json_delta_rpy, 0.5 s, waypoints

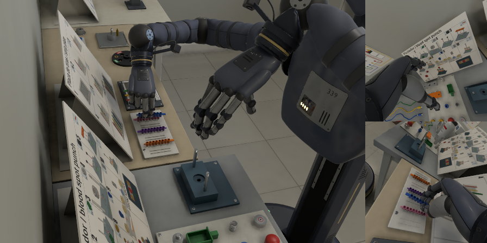R 450 -320 53, 2 5 -100, 37 93 6, 4, tips 15 37 124, 23 56 125, 6 57 125, -10 40 61, -21 40 55. L 495 82 335, 0 0 -100, -100 0 0, 96, tips 15 12 123, 21 -106 124, 4 -106 125, -13 -107 122, -28 -104 102. Camera 858 502 742, -43 -66 -61, -87 49 8

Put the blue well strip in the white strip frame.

{"right": {"position": {"x": -13.2, "y": -41.4, "z": 3.7}, "rotation": {"roll": -0.1, "pitch": 0.3, "yaw": -36.4}, "grip": 0.00, "thumb": {"thumb_x": 1.4, "thumb_y": 12.8, "thumb_z": -4.7}, "index": {"index_x": -1.3, "index_y": -6.5, "index_z": -2.4}, "middle": {"middle_x": -0.3, "middle_y": -5.7, "middle_z": -2.7}, "ring": {"ring_x": 0.0, "ring_y": 1.0, "ring_z": -3.0}, "little": {"little_x": -0.4, "little_y": 1.2, "little_z": -3.0}}, "left": {"position": {"x": -0.7, "y": -0.4, "z": 0.4}, "rotation": {"roll": 0.0, "pitch": -0.1, "yaw": 0.0}}}
